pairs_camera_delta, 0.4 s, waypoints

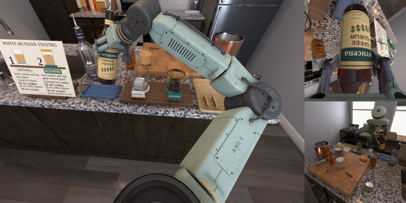R -181 -204 497, -66 6 75, -73 18 -65, 77. Base. Head 5 45. Camera 427, 0 -71 -71

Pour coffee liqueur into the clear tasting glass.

position x=+8 y=+78 z=-53 rotation rx=-20.0 ry=-11.3 rz=+11.4 grip=-12 | base forward=+0 left=+0 turn_left=+0.0
